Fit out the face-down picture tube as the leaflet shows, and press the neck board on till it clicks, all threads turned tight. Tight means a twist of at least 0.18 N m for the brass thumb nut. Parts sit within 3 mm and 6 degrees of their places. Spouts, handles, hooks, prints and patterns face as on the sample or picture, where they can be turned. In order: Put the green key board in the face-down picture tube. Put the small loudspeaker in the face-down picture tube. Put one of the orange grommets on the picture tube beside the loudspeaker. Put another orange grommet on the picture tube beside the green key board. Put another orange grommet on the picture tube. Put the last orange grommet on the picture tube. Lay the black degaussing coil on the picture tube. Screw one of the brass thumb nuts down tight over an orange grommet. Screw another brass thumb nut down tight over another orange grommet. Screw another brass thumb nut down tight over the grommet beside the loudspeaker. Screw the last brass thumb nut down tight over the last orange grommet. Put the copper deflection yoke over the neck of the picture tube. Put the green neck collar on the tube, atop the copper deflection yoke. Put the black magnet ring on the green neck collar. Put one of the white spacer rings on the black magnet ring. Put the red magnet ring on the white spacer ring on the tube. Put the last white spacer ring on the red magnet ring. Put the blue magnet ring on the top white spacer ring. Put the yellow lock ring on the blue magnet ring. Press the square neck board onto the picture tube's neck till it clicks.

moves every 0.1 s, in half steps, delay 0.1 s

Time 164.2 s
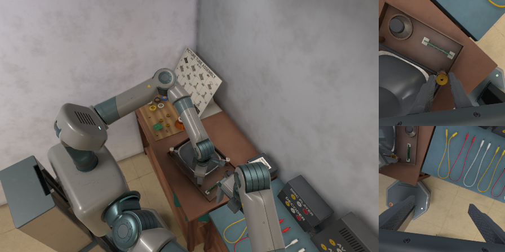C549 R539693318500600500563500423128e545665244 L517764389500600500497500400034e473661453

L497498500500362500500e503476482
L497498500500362500500
L497498500500362500500
L497496500500364500500e501476486
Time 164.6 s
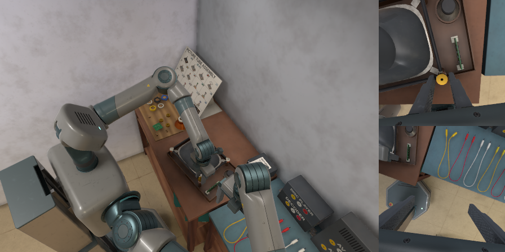C549 R539693318500600500563500423128e546665244 L517764389500600500572501431034e473657450

L497498500500372500500
L497498500500386500500e502472481
L497498500500424500500
L499496502501468498485
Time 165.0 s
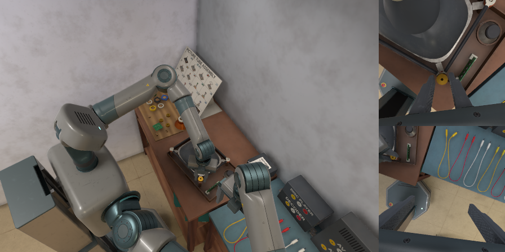C549 R539693318500600500563500423128e546665244 L517764389499600500600501493034e474652447

L497498500498528499500
L497498500498576499500
L497500500498612499500e500534520
L497500500500630500500
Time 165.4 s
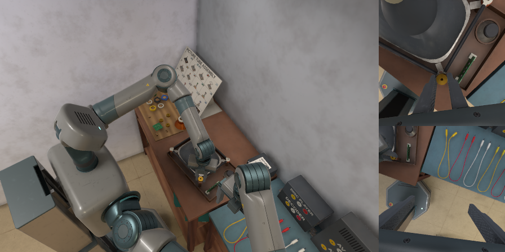C549 R539693318500600500563500423128e546665244 L517764389499600500592501461025e473655449

L497500500500636500490e501530516
L497500500498638499500
L497500500498638499500
L497500500498638499500e499530514
